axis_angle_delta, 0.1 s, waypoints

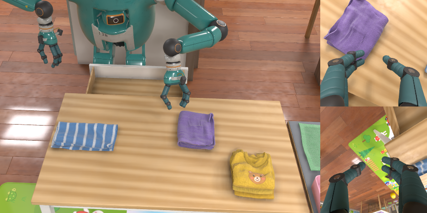R 399 -240 919, 20 0 -98, 49 87 10, 37, tips 0 -28 146, 12 27 147, -12 26 147. L 589 312 870, 43 11 -89, 44 -89 10, 42, tips 0 30 145, 12 -29 147, -12 -29 147. Base. Camera 1812 270 1993, -73 -1 -68, -4 100 2

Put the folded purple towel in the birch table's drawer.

right position: 0.0 0.0 0.1; rotation: -0.63 -0.44 0.64 0.2; gripper: 3.8; thumb: 0.0 0.0 0.0; index: 0.0 0.0 0.0; middle: 0.0 0.1 0.0
left position: 2.2 0.4 -0.1; rotation: 0.62 0.60 -0.50 11.1; gripper: 4.2; thumb: 0.0 -0.1 0.0; index: 0.0 0.0 0.0; middle: 0.0 0.0 0.0
base: 0.0 0.0 0.0
